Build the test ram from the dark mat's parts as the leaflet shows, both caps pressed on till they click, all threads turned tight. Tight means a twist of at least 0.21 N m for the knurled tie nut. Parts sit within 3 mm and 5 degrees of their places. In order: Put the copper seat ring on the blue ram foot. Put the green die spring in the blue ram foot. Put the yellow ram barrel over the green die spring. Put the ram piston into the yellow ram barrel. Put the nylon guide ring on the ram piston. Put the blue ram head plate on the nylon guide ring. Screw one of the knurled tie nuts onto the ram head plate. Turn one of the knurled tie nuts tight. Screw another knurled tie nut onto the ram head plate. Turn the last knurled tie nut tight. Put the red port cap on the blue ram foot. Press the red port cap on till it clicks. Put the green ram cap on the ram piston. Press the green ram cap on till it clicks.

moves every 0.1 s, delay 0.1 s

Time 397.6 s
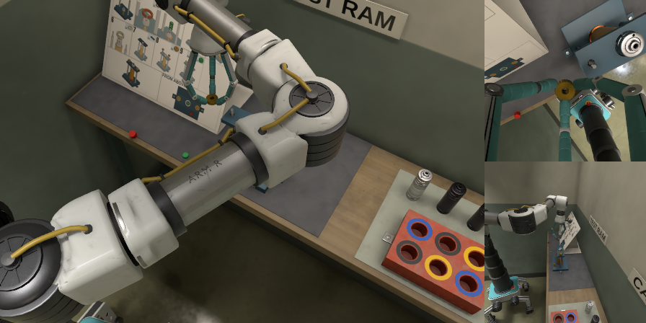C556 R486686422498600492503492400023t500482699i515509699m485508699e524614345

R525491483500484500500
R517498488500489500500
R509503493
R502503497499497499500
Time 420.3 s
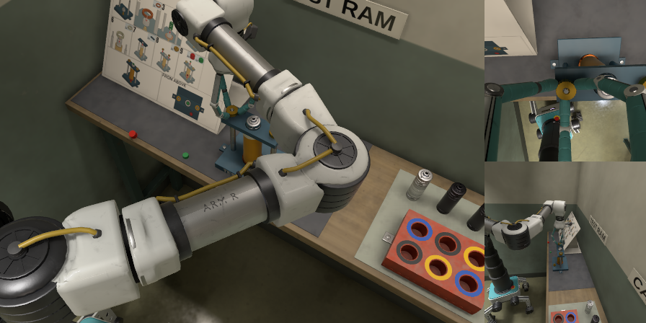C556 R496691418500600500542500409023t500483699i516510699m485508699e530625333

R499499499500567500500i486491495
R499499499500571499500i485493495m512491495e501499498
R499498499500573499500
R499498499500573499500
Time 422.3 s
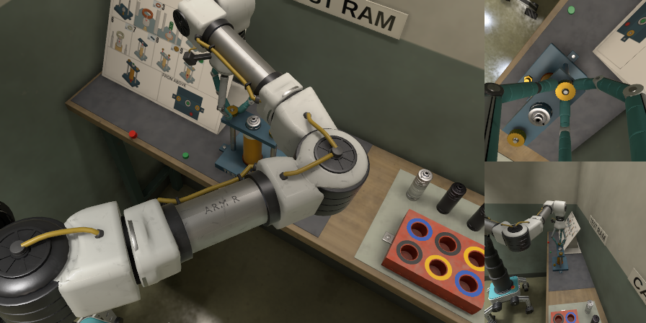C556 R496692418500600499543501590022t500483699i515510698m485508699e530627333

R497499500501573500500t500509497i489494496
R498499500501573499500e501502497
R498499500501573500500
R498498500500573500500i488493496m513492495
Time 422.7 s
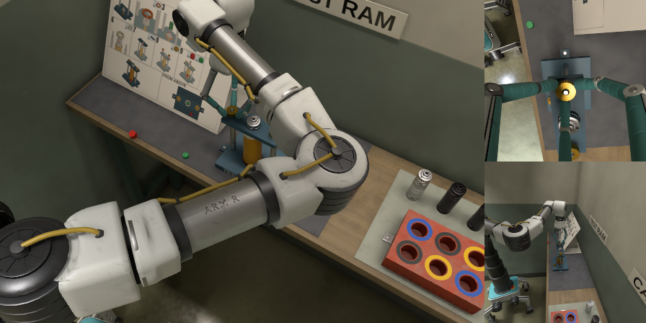C556 R496692418500600500596500530022t500483698i515510699m485509699e530628333

R498499500500573500500i487493496m514492495e501499498
Rt500504499i493496498m507496498
R498498500500504499500t500499500i499500500m500499500
R498498500500462500500i501500500m499500500
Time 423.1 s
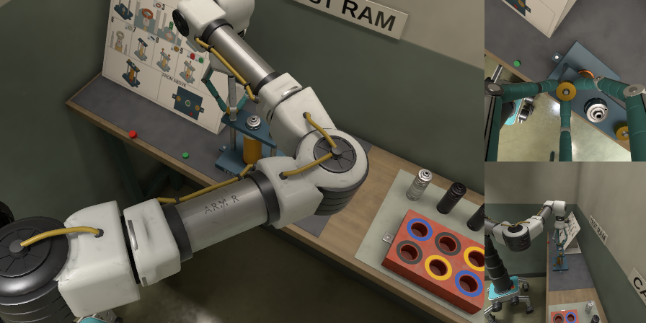C556 R496692418500600499588500453023t500483698i516510699m485509699e530627334

R499499500500437500500t500498500i501501500m498500500
R499499499500429500500t500498500i502500500m499501500
R499499499500427500500e501498498
R499499499500427500500i500500499
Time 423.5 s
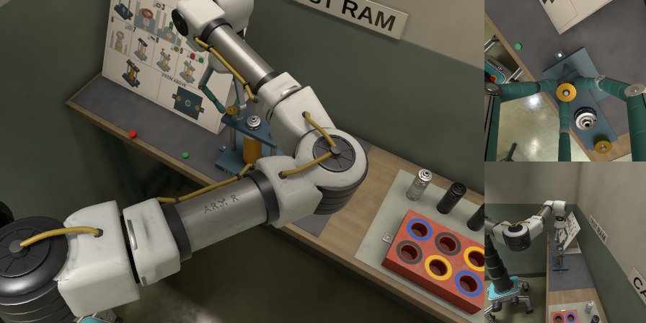C556 R496692418500600500600500504028t500481698i517511699m482509700e530628334

R499499499500427500500
R499499499500427500500
R498498499500427500500
R498498500500427500500i500500501m500501500e501498498
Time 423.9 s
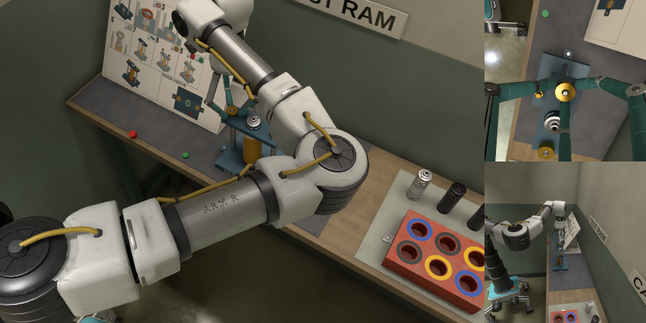C556 R496692418500600500564500577028t500480698i517511698m482510700e530627333

R498498500499427500500t500499501i501500501m499501500
R499499499499427500500
R499499499499427500500
R499499499500427500500t500499500i501500500
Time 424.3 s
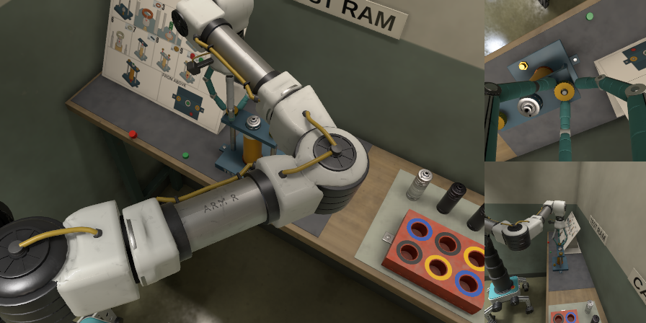C556 R496691418500600500487500599030t500479699i518511699m481511700e530627333

R499498499500427500500e501498498
R498498499500427500500t500499500i501500500
R498498499500427500500t500499500
R498499499500427500500m499500500
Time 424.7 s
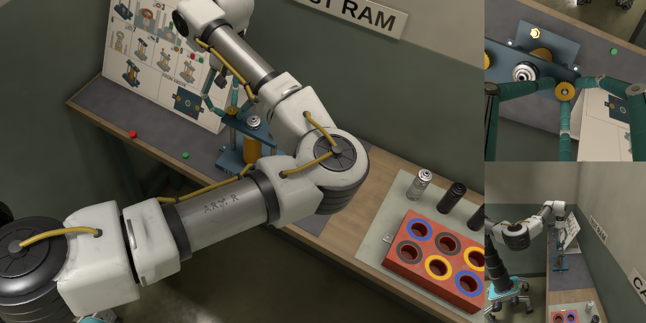C556 R496691418500600500418500557031t500478699i519511699m481511700e530626333

R499499500500427500500i501500500e501499498
R499499500500427500500
R498499500500427500500
R498499499499427500500
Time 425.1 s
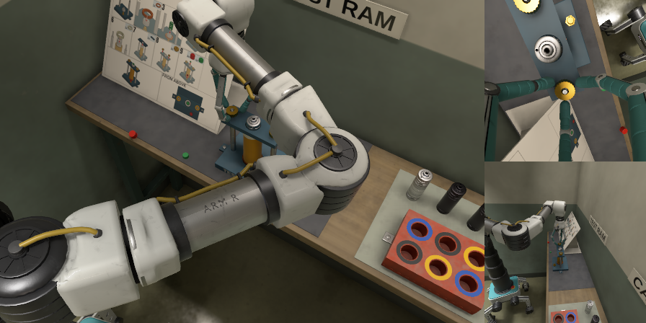C556 R496691418500600500403500478033t500477699i520511699m480511700e530626333

R498499499499427500500e500499500
R499498499500427500500
R499498499500427500500
R499499499500427500500t500505500i496498500m505498500
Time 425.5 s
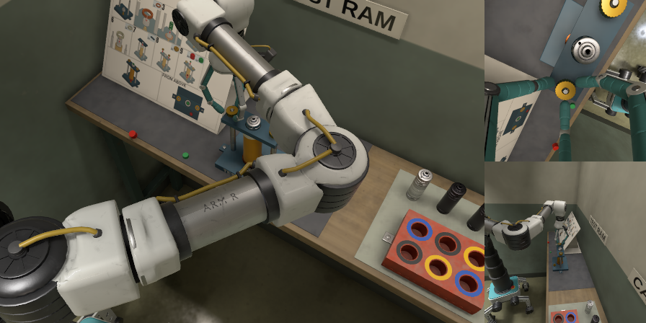C556 R496692418500600499451499413033t500477699i520511699m480511700e530626334

R498499499500427500500e501499498
R498499499500439500500t500505500m505498500
R498498499500461500500t500501500i500499500m501499500
Rt500511496i485491495m515491494
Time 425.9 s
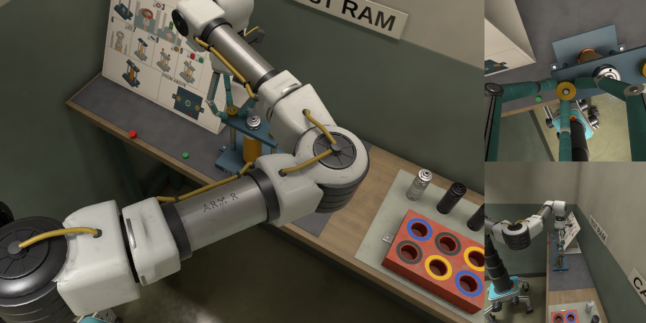C556 R496692418500600499529499404026t500481699i518511699m484509700e530626333

Rt500522491i472483488m528484487
Rt500526489i468481484m532482484
Rt500520493i474484488m527486488
R499498499t500514496i480487492m521489492
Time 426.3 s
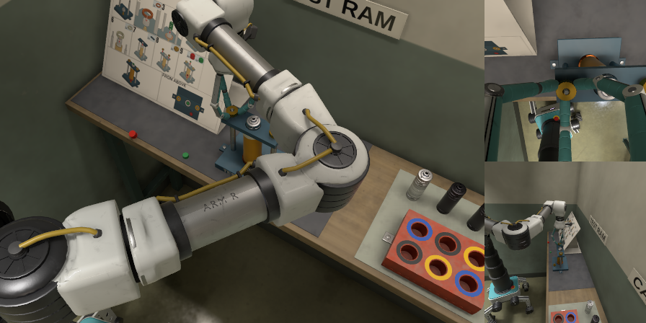C556 R496692418500600499544499410021t500484698i515510699m485508699e530626333

Rt500514495m521489491
hold
R499498499
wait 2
R499498499500523500500t500516495i479487491m522488491
R499498499500546500500
R499498499501566500500
R499498499501572500500e501499498
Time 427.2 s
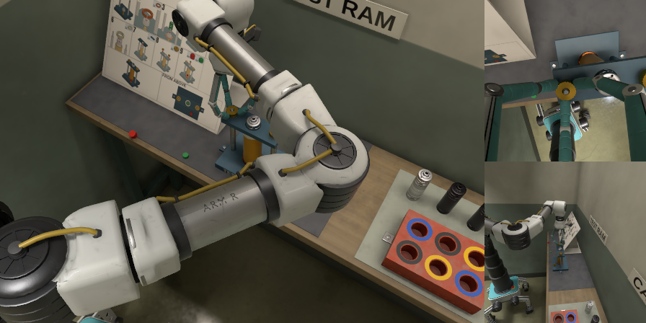C556 R496692418500600499525499403021t500483698i516509699m486508699e530626333

R499498498500573499500
R499498498500573500500
R499498499500573500500
R499498498500574500500t500518494i475487490m524487490
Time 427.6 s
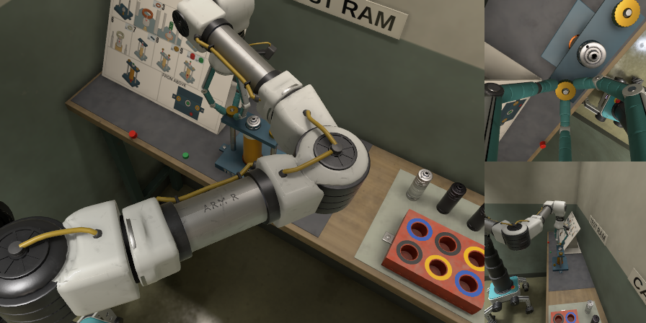C556 R496692418500600500446500416021t500483698i516509699m486508699e530626333

R498498498500574499500t500516495i478489491m521488491e500500500
R498498498500574499500t500517494m522487490
R498498499500573499500t500519493i475486489m526486489
R498498498500571500500t500521492i472484487m529485487
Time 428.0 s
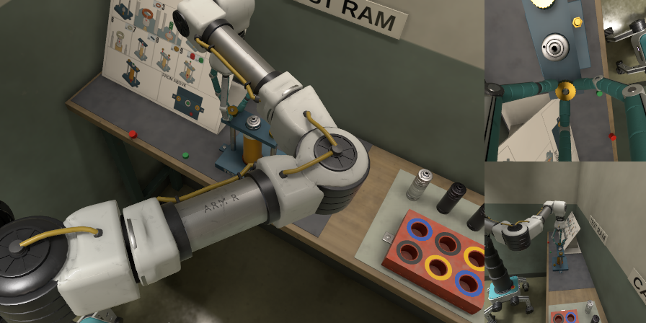C556 R496692418500600500401500484021t500483698i515509699m485508699e530626333

R498498499500562500500t500523492i471483486m530484486e500500500
R498497499500551500500
R497497499500542500500m531483486
R497497499500538500500t500519493i474485488m527485488
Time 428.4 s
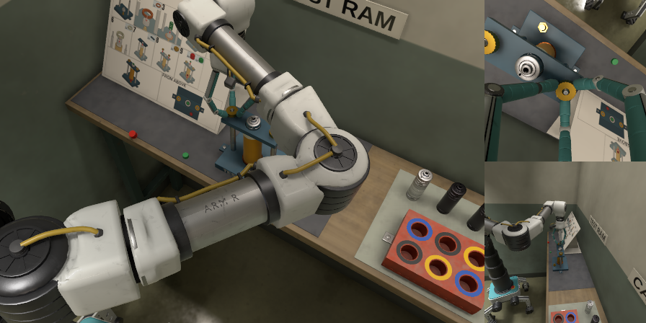C556 R496692418500600500416500554021t500484698i515509699m486508699e530627333

R497497499500536500500t500515495i480488491m521489491
R497497499500536500500t500517494i477487490m524487490
R497497499500536500500t500520493i473485488m528485488
R497497499500536500500t500523491i470483485m531483485e501497498
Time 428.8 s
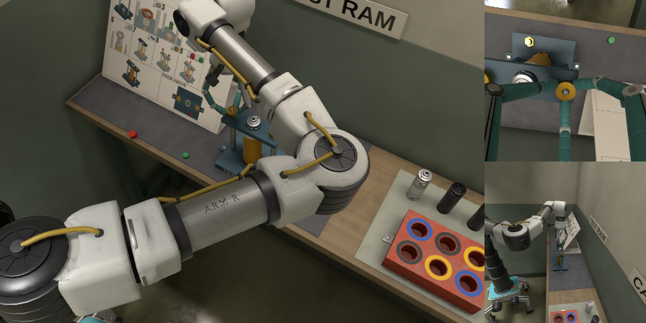C556 R496692418500600499446500584021t500483698i515509699m485508699e530627333

R497497499500536500500
R497497499500536499500
R497497499500536499500m531482485
R497497499500536500500t500523491i469482485
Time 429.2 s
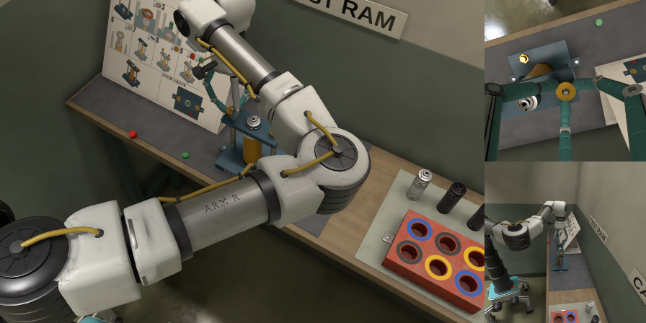C556 R496692418500600499484501599021t500484698i515509699m486508699e530626333

R497497499501536500500
R497497499501535500500
R497497500500529500500i468483484m531480484
R497497500500521500500
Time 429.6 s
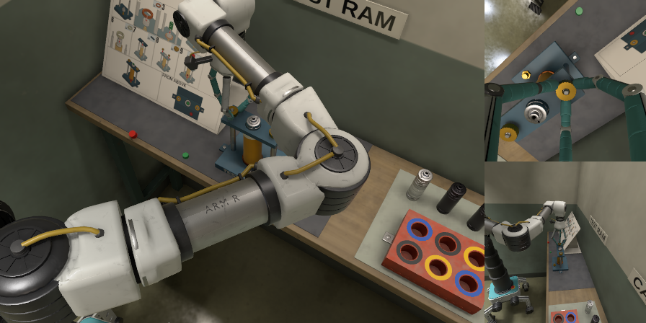C556 R496692418500600500525500597021t500484698i516508699m486509699e530627333

R497497500500515500500i466484484
R497497500500513500500m531479484
R497497500500512500500t500524491
R498498499500499500500i466485484m531478484
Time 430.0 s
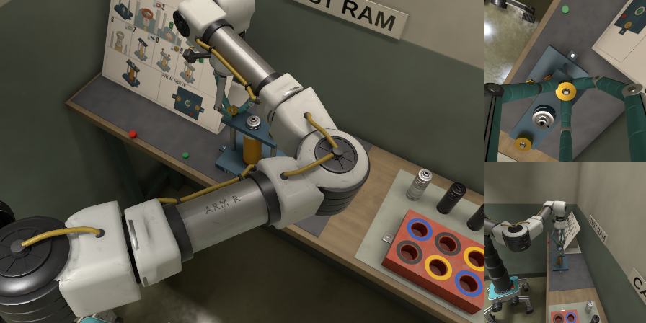C556 R496692417500600499545501589021t500484698i516508699m486509699e530627333

hold
hold
hold
hold
